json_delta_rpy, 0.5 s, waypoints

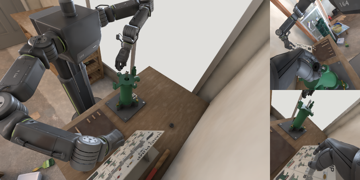R 523 -364 280, 0 0 -100, 26 97 0, 13, tips 13 21 105, 13 58 105, 5 36 62, -9 34 56, -18 32 50. L 332 19 322, 0 1 -100, -2 100 1, 22, tips 13 -22 104, 20 -56 105, 5 -56 105, -9 -35 47, -18 -35 42. Base. Camera 642 -498 839, -23 60 -77, 89 44 7

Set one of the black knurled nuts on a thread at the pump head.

{"right": {"position": {"x": -0.3, "y": 0.6, "z": 0.4}, "thumb": {"thumb_x": 0.1, "thumb_y": 0.0, "thumb_z": 0.0}, "index": {"index_x": -0.2, "index_y": -0.4, "index_z": 0.0}, "middle": {"middle_x": -0.1, "middle_y": 0.2, "middle_z": 0.3}, "ring": {"ring_x": 0.0, "ring_y": 0.0, "ring_z": 0.2}, "little": {"little_x": 0.4, "little_y": 0.1, "little_z": 0.0}}, "left": {"position": {"x": -5.9, "y": -6.9, "z": -14.9}, "rotation": {"roll": -0.6, "pitch": -0.1, "yaw": -1.5}, "grip": 0.09, "thumb": {"thumb_x": 1.1, "thumb_y": -13.3, "thumb_z": -3.8}, "index": {"index_x": -1.2, "index_y": 8.0, "index_z": -2.0}, "middle": {"middle_x": -0.1, "middle_y": 7.4, "middle_z": -2.5}, "ring": {"ring_x": -0.2, "ring_y": -0.2, "ring_z": -0.1}, "little": {"little_x": 0.4, "little_y": 0.0, "little_z": -0.1}}}
